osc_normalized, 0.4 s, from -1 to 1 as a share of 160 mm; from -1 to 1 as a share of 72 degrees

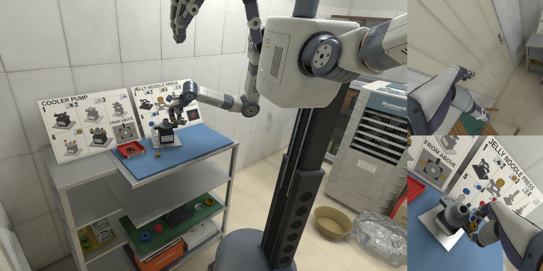R 409 -399 141, -1 -1 -100, 42 -91 1, 26, tips 14 26 124, 24 68 125, 6 67 124, -10 41 57, -22 41 51. L 442 400 646, 0 0 -100, -100 0 0, 96, tips 15 12 123, 21 -106 124, 4 -106 125, -13 -107 122, -28 -104 102. Camera 548 763 676, -22 -86 -47, -97 22 6

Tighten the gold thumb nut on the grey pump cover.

[-0.005, 0.002, -0.004, 0.001, -0.002, 0.291, 0.63, 0.006, 0.049, -0.011, 0.001, -0.022, -0.005, 0.005, -0.016, -0.001, 0.001, -0.003, 0.055, 0.004, -0.013, 0.050, 0.000, 0.000, 0.000, 0.000, 0.000, 0.000, -1.00, 0.000, 0.000, 0.000, 0.000, 0.000, 0.000, 0.000, 0.000, 0.000, 0.000, 0.000, 0.000, 0.000, 0.000, 0.000]
